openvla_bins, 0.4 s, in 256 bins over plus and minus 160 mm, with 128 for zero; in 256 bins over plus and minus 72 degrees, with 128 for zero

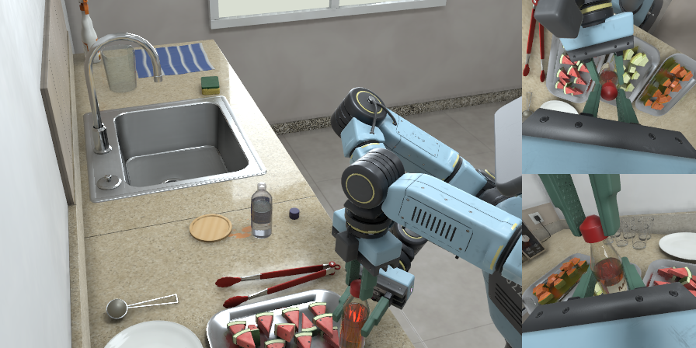R 155 248 952, -58 63 -52, -80 -34 49, 44. L 160 180 914, 0 84 55, 47 48 -74, 27. Camera 1841, 0 -83 -55

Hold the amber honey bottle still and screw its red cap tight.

128 128 128 128 128 128 80 128 128 128 128 193 171 0
